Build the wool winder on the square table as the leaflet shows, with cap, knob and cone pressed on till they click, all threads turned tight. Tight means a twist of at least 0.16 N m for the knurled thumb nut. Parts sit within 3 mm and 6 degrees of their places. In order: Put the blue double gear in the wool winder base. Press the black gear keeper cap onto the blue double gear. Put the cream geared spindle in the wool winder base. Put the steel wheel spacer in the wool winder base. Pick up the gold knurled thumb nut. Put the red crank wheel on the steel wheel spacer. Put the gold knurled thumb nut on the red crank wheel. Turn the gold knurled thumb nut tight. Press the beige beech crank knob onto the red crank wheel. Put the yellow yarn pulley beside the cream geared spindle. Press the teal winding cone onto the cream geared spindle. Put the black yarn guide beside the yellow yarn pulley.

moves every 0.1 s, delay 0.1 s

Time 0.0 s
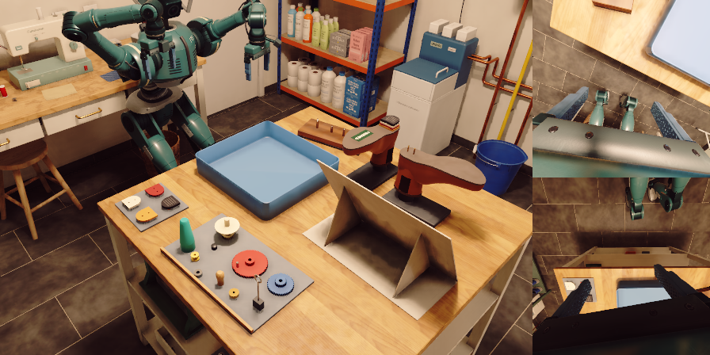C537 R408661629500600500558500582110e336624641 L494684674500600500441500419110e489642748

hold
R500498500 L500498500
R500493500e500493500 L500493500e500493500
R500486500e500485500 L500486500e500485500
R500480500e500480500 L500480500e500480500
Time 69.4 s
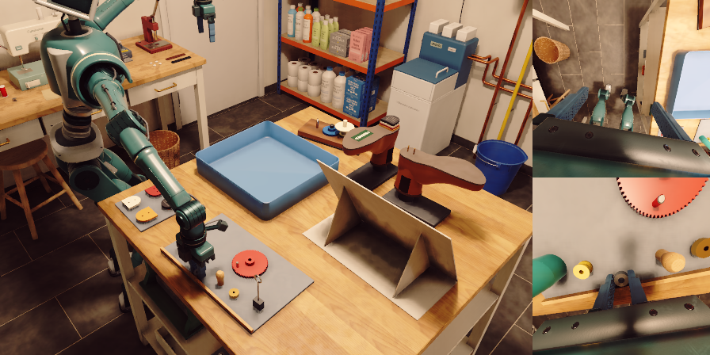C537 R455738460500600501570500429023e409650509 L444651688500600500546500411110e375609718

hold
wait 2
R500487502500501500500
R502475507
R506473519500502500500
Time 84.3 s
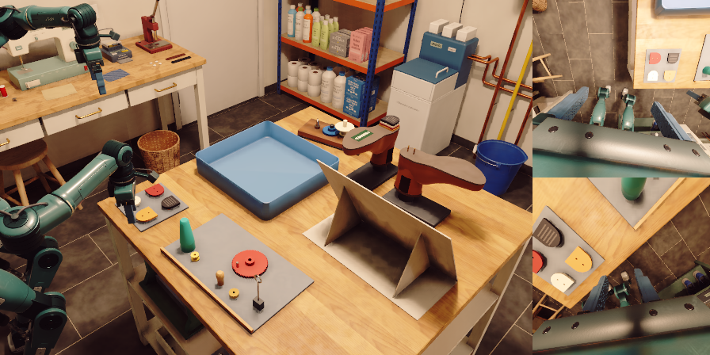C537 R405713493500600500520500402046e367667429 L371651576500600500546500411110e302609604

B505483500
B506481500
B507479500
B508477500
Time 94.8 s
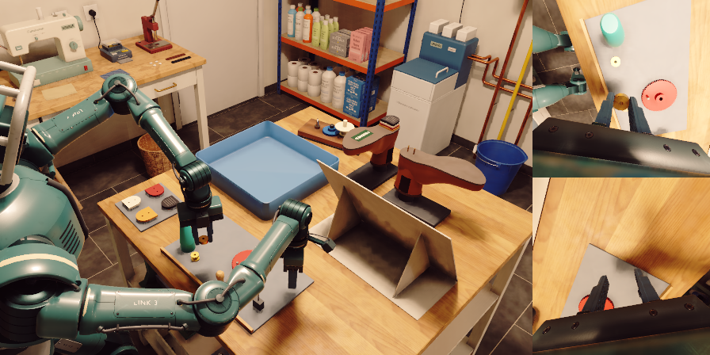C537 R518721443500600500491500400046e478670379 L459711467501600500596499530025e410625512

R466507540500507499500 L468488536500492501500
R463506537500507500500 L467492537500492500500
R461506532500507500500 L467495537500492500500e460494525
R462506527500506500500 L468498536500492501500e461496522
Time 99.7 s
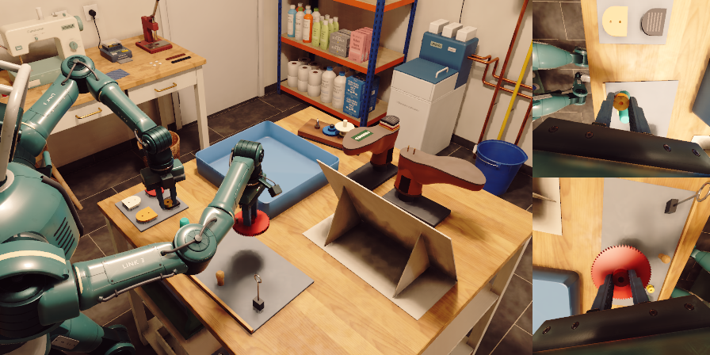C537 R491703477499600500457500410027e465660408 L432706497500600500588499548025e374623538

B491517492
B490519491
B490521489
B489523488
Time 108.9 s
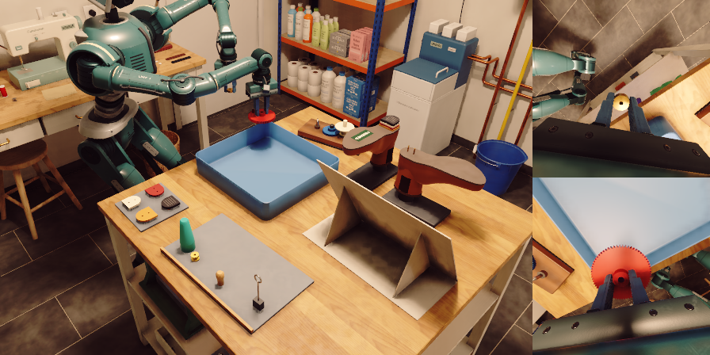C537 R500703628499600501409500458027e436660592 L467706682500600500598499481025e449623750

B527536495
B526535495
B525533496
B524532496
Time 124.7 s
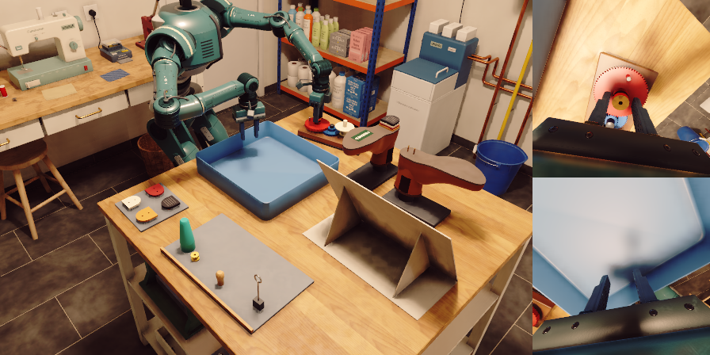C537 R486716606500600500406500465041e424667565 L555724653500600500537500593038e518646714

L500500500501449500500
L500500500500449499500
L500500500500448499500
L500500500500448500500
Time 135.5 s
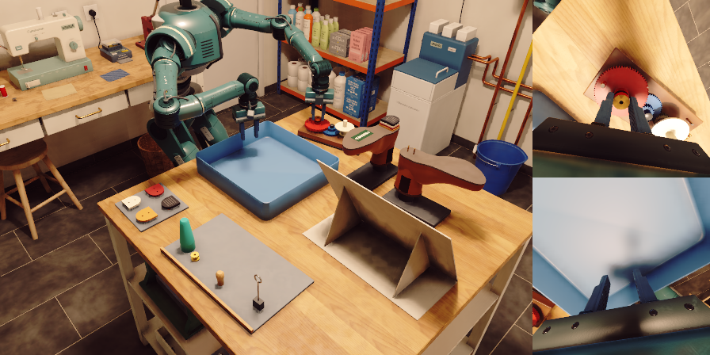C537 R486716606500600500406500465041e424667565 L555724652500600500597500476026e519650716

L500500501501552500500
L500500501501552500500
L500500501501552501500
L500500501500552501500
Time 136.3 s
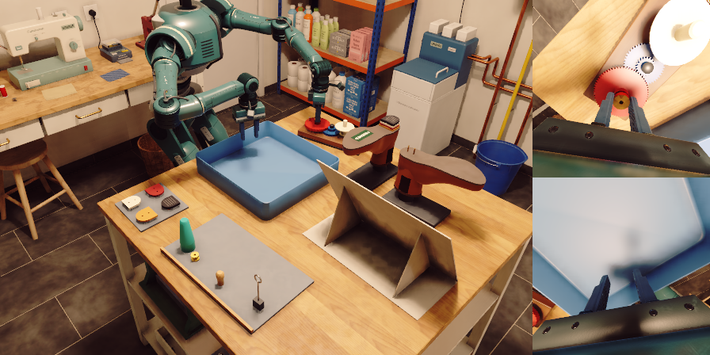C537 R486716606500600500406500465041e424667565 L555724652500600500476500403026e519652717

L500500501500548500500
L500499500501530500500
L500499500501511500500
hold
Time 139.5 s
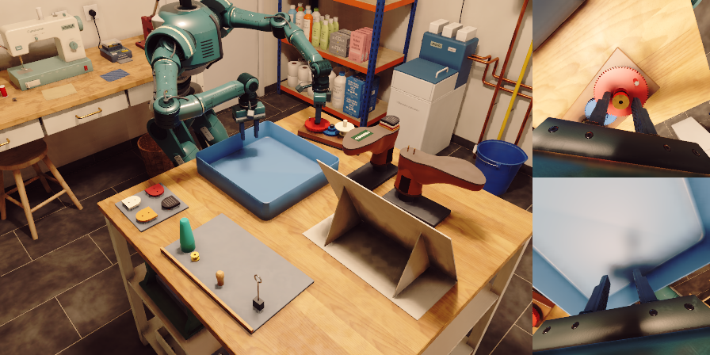C537 R486716606500600500406500465041e424667565 L555724653500600500500500600037e518648715

L500500500500448500500
L499500500501448500500
L500500500501448500500
L500500500500448499500
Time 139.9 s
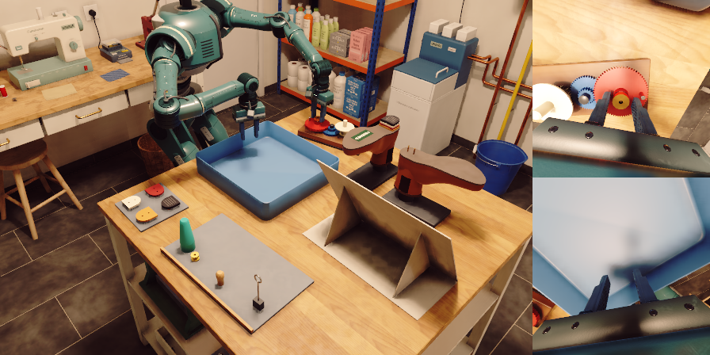C537 R486716606500600500406500465041e424667565 L555724653500600501429499570037e518647714

L500500500500448499500
L500499500500452500500
L500500500500470500500
hold
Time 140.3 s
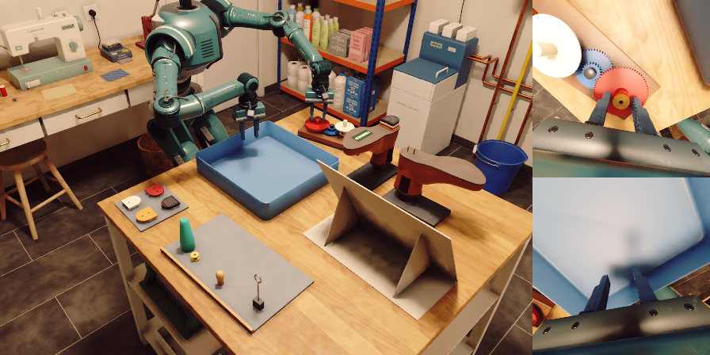C537 R486716606500600500406500465041e424667565 L555724653500600500400500506037e518646714

L500500500
L500500500500500500463
L500500500
hold
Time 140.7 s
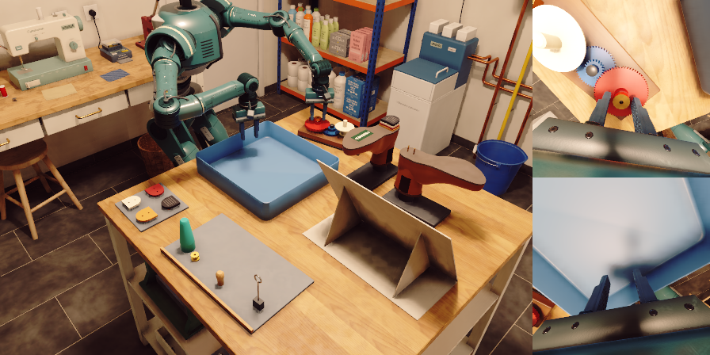C537 R486716606500600500406500465041e424667565 L555724652500600500400500502032e518645714

hold
L500500500500504500500
L500500500500522500500
L500500500500541501500
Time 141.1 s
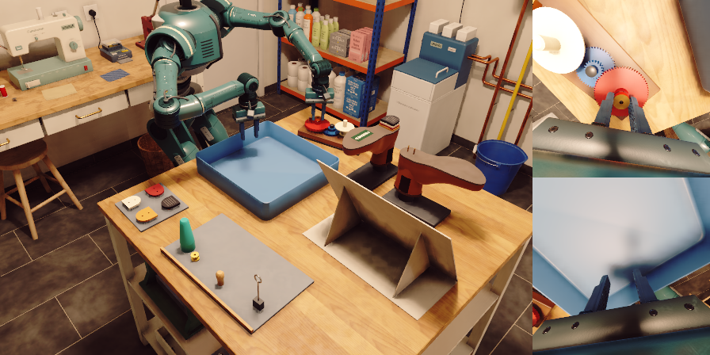C537 R486716606500600500406500465041e424667565 L555724652500600500400500508026e518646714

L500500500500550501500
L500500500500552500500
L500500500500552500500
L500500500500552501500
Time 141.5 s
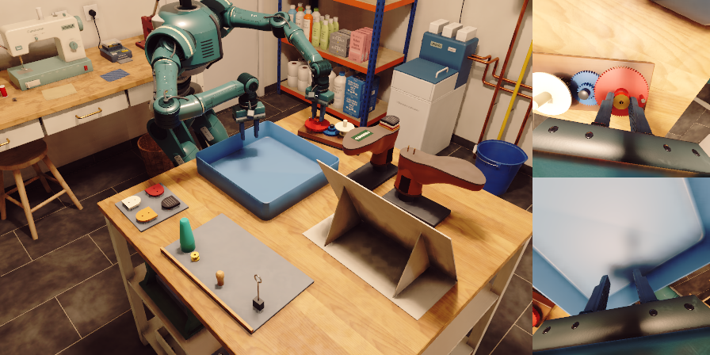C537 R486716606500600500406500465041e424667565 L555724652500600500433500574026e518647715

L500500500500552501500
L500500500500552500500
L500500501500552500500
L500500501500552500500
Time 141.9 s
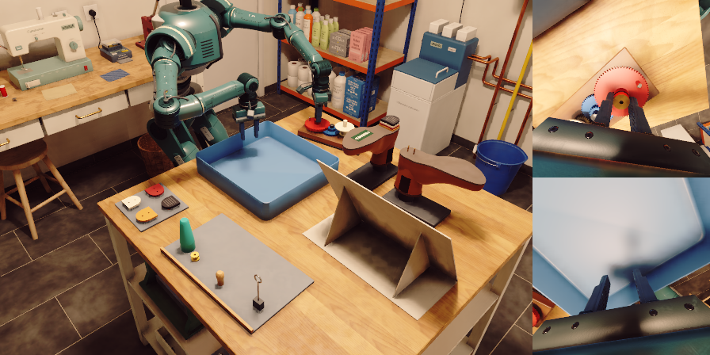C537 R486716606500600500406500465041e424667565 L555724652500600500505500600026e518649715

L500500501500552500500
L500500501500552501500
L500500501500552501500e500500498
L500500501500552500500
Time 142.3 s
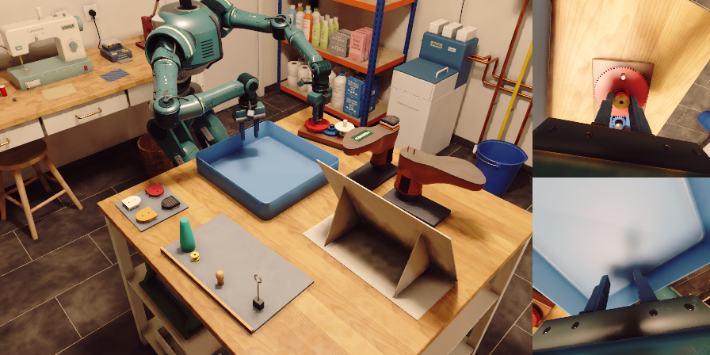C537 R486716606500600500406500465041e424667565 L555724652500600500574500567026e519650716

L500499501500552500500
L500499501500551501500
L500499501500551500500
L500499501500552500500
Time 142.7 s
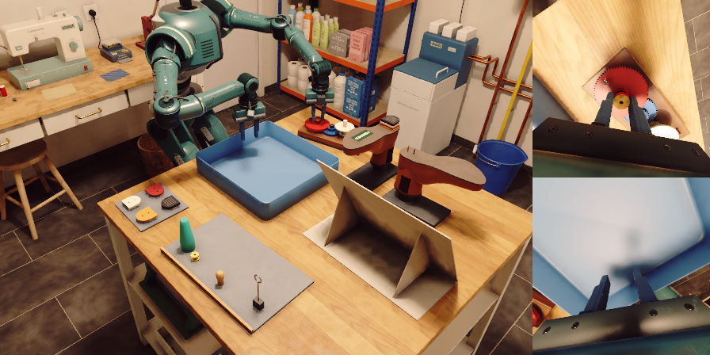C537 R486716606500600500406500465041e424667565 L555724652500600500600500496026e519650716

L500499501500552501500
L500499501500552501500
L500499501501552500500
L500499501501552500500
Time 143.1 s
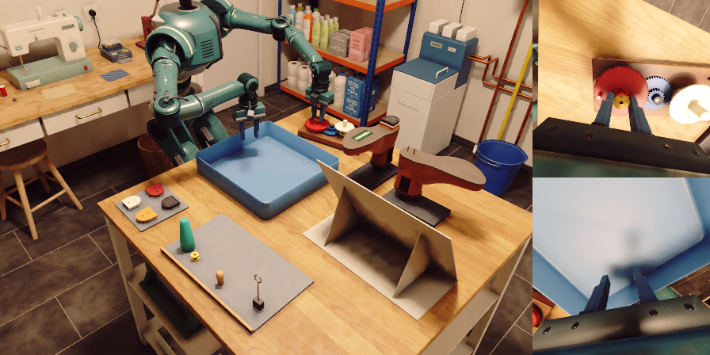C537 R487716606500600500406500465041e424667565 L555724652500600500568500426026e519651717

L500499501500552500500
L500499501500552501500
L500499501501552501500
L500499501500552500500
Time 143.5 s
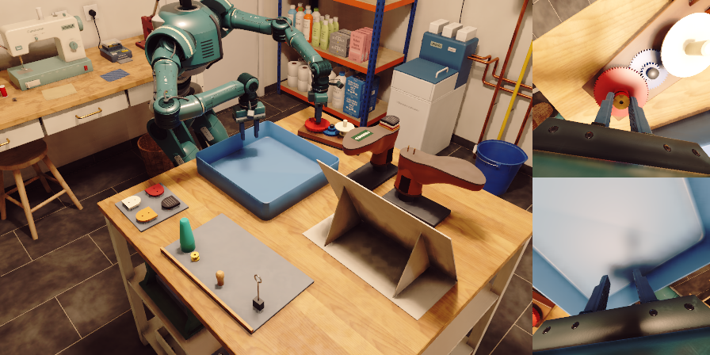C537 R487716606500600500406500465041e424667565 L555724652500600500495500400026e519652717

L500499500500552500500
L500499500500548500500
L500499500500530500500
hold
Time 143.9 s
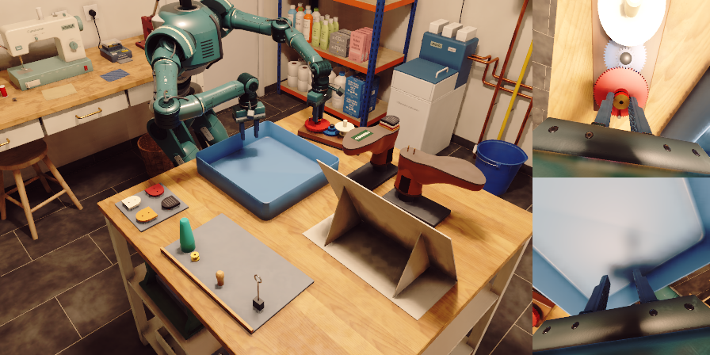C537 R487716606500600500406500465041e424667565 L555724652500600500431500428026e519653717

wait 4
L500498500
hold
hold
L500498500500500500511
hold
hold
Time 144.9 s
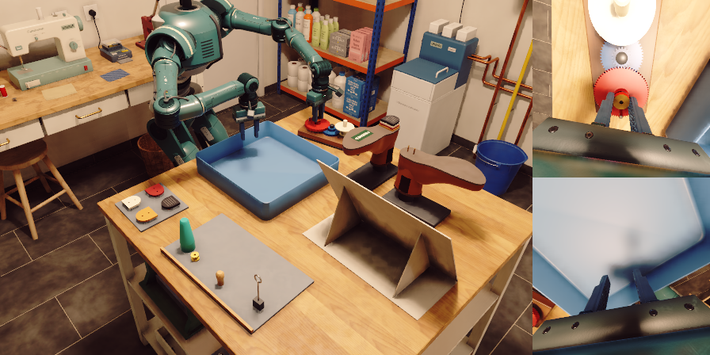C537 R487716606500600500406500465041e424667565 L555724652500600500428500430029e519653717

hold
L500501500500489500500
L500501500500468500500
L499500500500453500500e500495499
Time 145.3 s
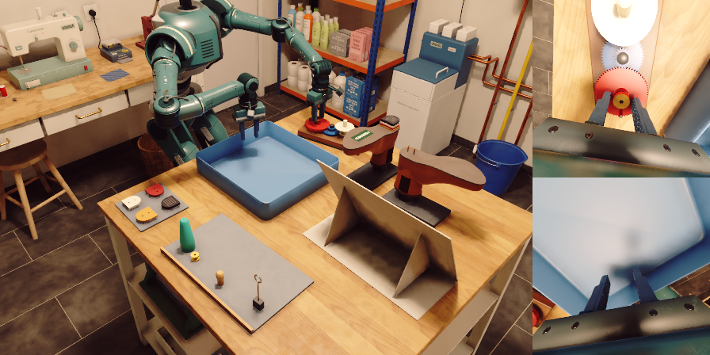C537 R487716606500600500406500465041e424667565 L555724652500600500433500426037e519653717

L499500500500448500500
L500500500500448500500
L500500500500448500500
L500500500501448499500
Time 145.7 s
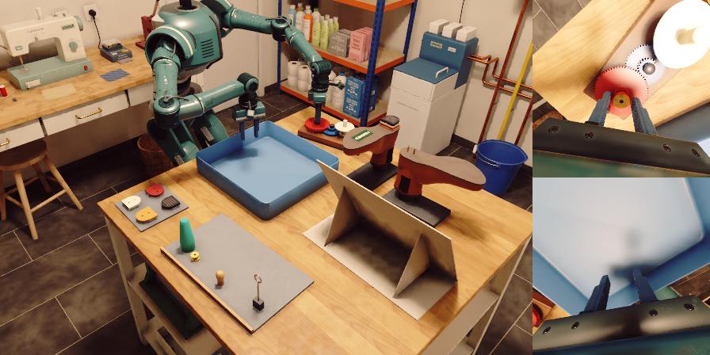C537 R486716606500600500406500465041e424667565 L555724652500600500501500400037e519652717

L500500500501449500500
L500500500500449500500
L500500500500448499500
L500500500500448499500
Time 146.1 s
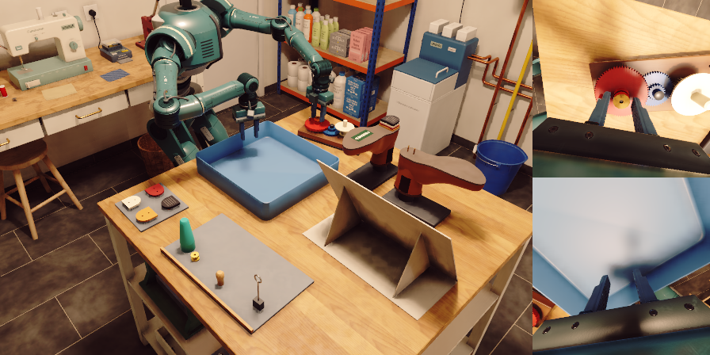C537 R486716606500600500406500465041e424667565 L555724652500600501571501430037e519651716

L500500500500448500500
L500500501500448500500
L500500500500448499500
L500500500500448499500
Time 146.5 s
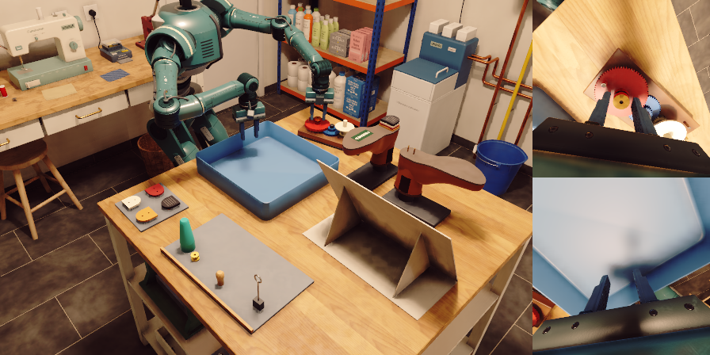C537 R486716606500600500406500465041e424667565 L555724653500600501600500501037e519651716

L500499500500448500500e499494499
L501499500500448500500
L500500500500448499500
L499501500500449500500
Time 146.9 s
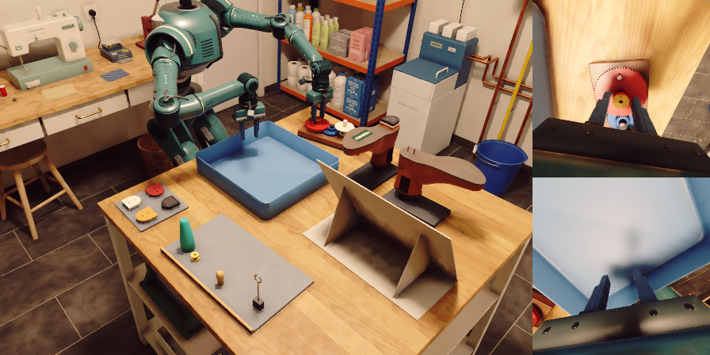C537 R487716606500600500406500465041e424667565 L555723653500600500570500571037e518649715

L500500500500448500500
L501500500500448500500
L500500500500448500500
L500499500500448499500
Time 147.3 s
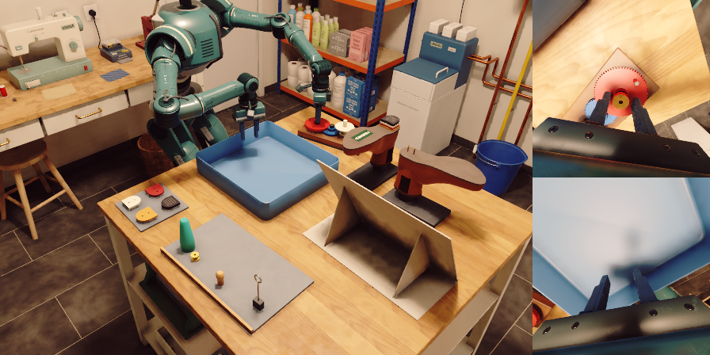C537 R486716606500600500406500465041e424667565 L555724653500600500499500600037e518648715

L500500500501449499500
L500500500500448500500
L500500500500448500500
L500500501500448500500e498494497
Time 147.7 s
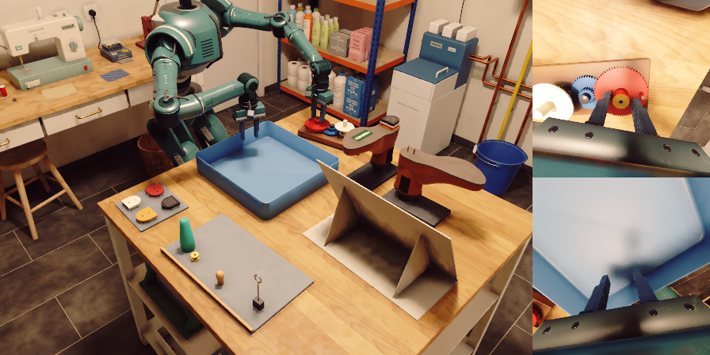C537 R486716606500600500406500465041e424667565 L555724652500600500429500570037e518647715

L499500500500448500500
L500499499500460500500
L500500500500481500500
hold
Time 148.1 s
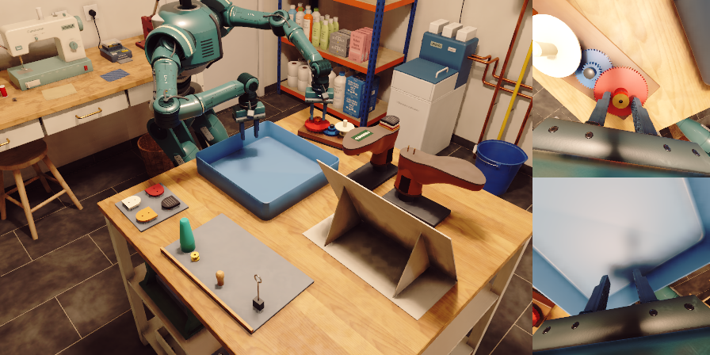C537 R486716606500600500406500465041e424667565 L555724652500600500400500506037e518645714

hold
L500500500500500500463
hold
hold
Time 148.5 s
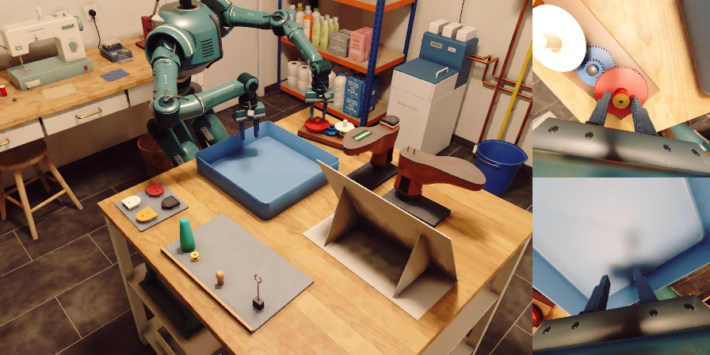C537 R486716606500600500406500465041e424667565 L555724653500600500400500501032e518645714

L500500500
hold
hold
L500500500500512500500
L500500500500533500500
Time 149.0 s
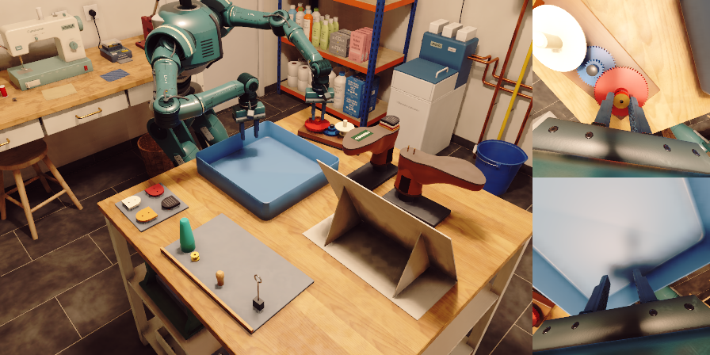C537 R486716606500600500406500465041e424667565 L555724653500600500400500501026e518645714

L500500500500548501500
L500500500500552501500
L500500500500552500500
L499500500500552500500
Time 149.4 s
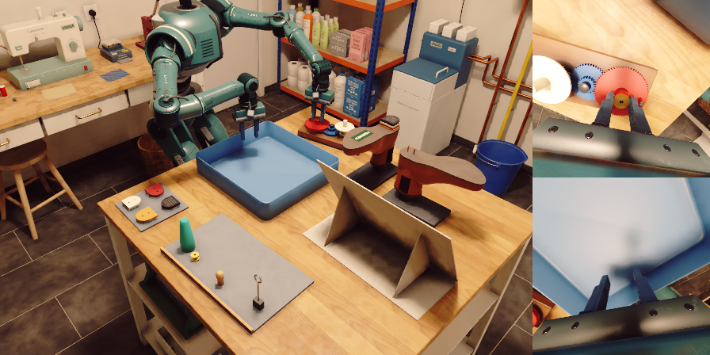C537 R486716606500600500406500465041e424667565 L555724653500600500420500560026e518646714

L499500500500553500500
L499500500500553500500
L499500500500553501500
L499500500500553501500
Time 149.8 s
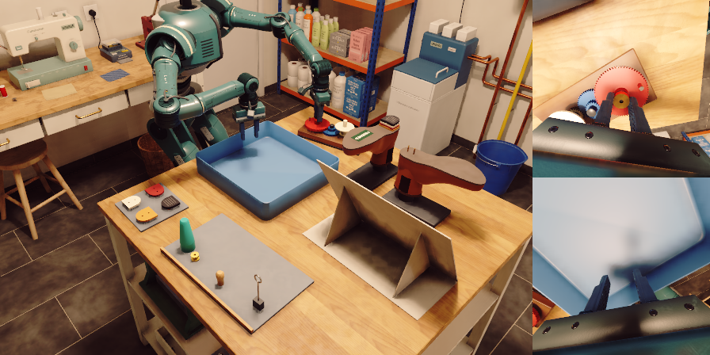C537 R487716606500600500406500465041e424667565 L555724652501600500486500599026e518648715

L499500501500552500500
L499500501500552500500
L499500501501553501500
L499500501501553501500
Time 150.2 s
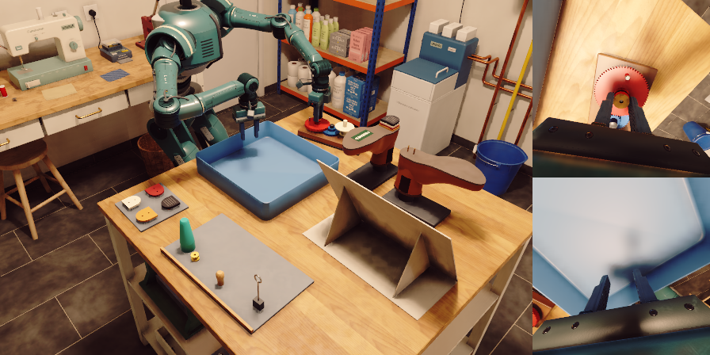C537 R487716606500600500406500465041e424667565 L555724652501600500561500579026e519649716

L499500501500552501500
L499500501500552501500
L500500501500553501500
L500500501500553501500
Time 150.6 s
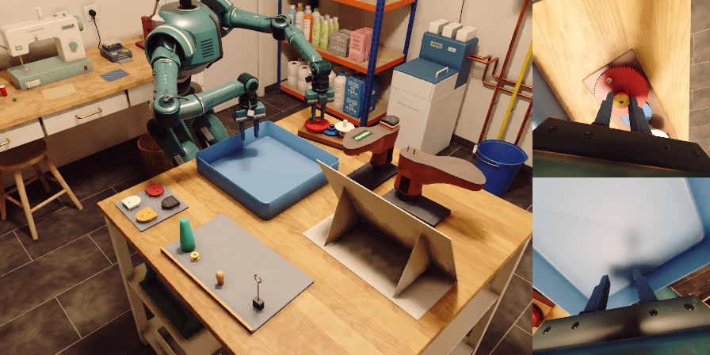C537 R487716606500600500406500465041e424667565 L555724652500600500599500512026e519650716

L500499501500552500500
L500499501500552500500
L500499501501552501500
L500499501501553500500
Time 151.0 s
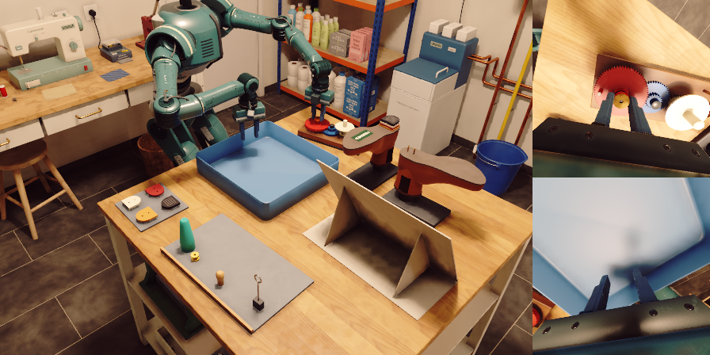C537 R487716606500600500406500465041e424667565 L555724652500600500578500438026e519651717

L500499501500553500500
L500499501500552501500
L500499501500540501500
L500499501500520500500
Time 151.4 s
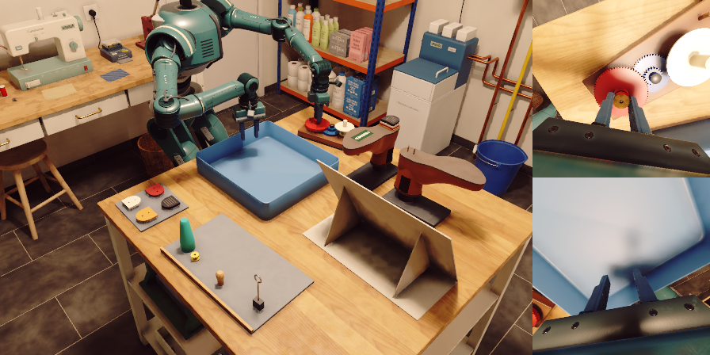C537 R487716606500600500406500465041e424667565 L555724652500600500511500401026e519653717

hold
hold
L500499501500502500512
hold
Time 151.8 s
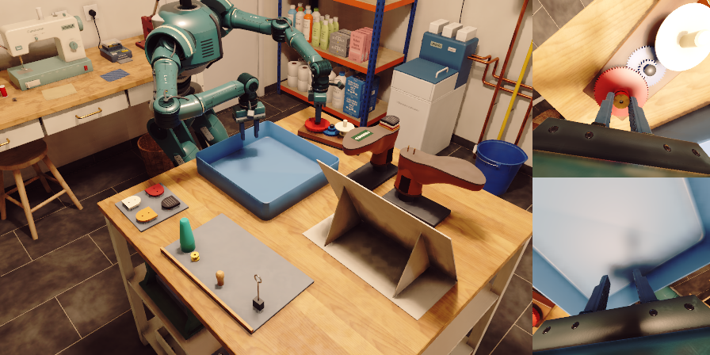C537 R487716606500600500406500465041e424667565 L555724652500600500495500400026e519653717

hold
hold
L499498500
L498489503e503487505
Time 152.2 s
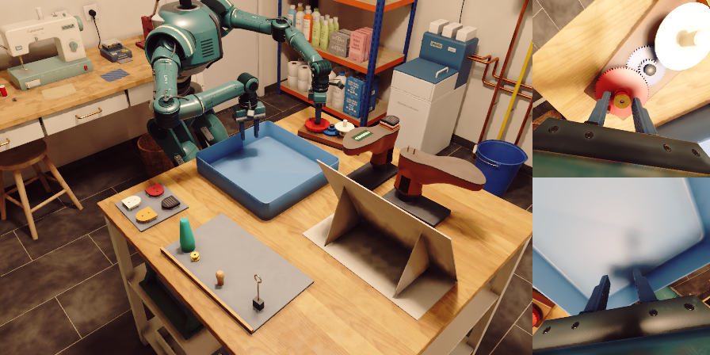C537 R487716606500600500406500465041e424667565 L555724653500600500493500400038e519653717

L497478508e507482513
L492475522e512478530
L486478536
L483480544
